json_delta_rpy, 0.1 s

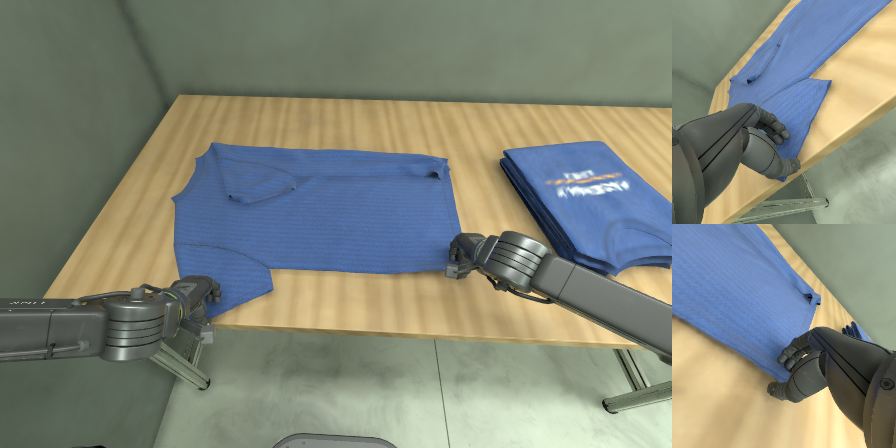R 474 -225 14, 0 0 -100, 100 0 0, 29, tips 12 19 105, 18 60 105, 3 60 105, -10 61 102, -24 62 92. L 358 247 14, 0 0 -100, -100 0 0, 29, tips 12 -19 105, 17 -60 105, 4 -60 105, -11 -61 102, -23 -62 92. Base. Head 3 52. Camera 128 4 574, 62 3 -78, 5 -100 0

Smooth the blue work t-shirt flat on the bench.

{"right": {"position": {"x": 0.0, "y": -0.1, "z": -1.0}, "grip": 0.31, "thumb": {"thumb_x": -0.1, "thumb_y": 2.5, "thumb_z": 0.0}, "index": {"index_x": 0.0, "index_y": -3.5, "index_z": 0.0}, "middle": {"middle_x": 0.0, "middle_y": -3.4, "middle_z": -0.1}, "ring": {"ring_x": 0.0, "ring_y": -2.5, "ring_z": 0.0}, "little": {"little_x": -0.1, "little_y": -2.7, "little_z": 0.0}}, "left": {"grip": 0.31, "thumb": {"thumb_x": 0.9, "thumb_y": -3.2, "thumb_z": 0.0}, "index": {"index_x": 0.0, "index_y": 3.4, "index_z": 0.0}, "middle": {"middle_x": 0.8, "middle_y": 2.9, "middle_z": -0.7}, "ring": {"ring_x": 0.0, "ring_y": 2.6, "ring_z": 0.0}, "little": {"little_x": -0.1, "little_y": 2.7, "little_z": 0.0}}}
